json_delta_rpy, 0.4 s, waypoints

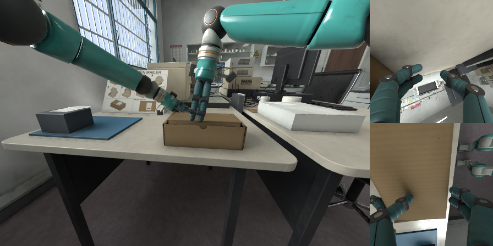R 555 17 99, -8 16 -98, -100 0 8, 71, tips 0 -45 145, 12 44 147, -12 43 147. L 747 56 51, 41 -73 -55, 91 25 34, 35, tips 0 26 145, 12 -26 147, -12 -25 146. Base. Head 7 18. Camera 186 11 188, 94 11 -31, 12 -99 0

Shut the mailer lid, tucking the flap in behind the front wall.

{"right": {"position": {"x": -2.0, "y": -0.2, "z": -9.8}, "rotation": {"roll": 0.0, "pitch": 4.9, "yaw": 0.1}, "grip": 0.58, "thumb": {"thumb_x": 0.0, "thumb_y": -0.3, "thumb_z": 0.0}, "index": {"index_x": 0.0, "index_y": 1.9, "index_z": 0.0}, "middle": {"middle_x": 0.0, "middle_y": 2.5, "middle_z": 0.0}}, "left": {"position": {"x": 0.2, "y": 0.1, "z": 0.0}, "thumb": {"thumb_x": 0.0, "thumb_y": 1.6, "thumb_z": 0.1}, "index": {"index_x": 0.0, "index_y": 0.5, "index_z": 0.5}, "middle": {"middle_x": 0.0, "middle_y": 0.0, "middle_z": -0.1}}, "base": {"forward": 0.8, "left": 0.0, "turn_left": 0.0}, "head": {"pan": 0.0, "tilt": -0.1}}
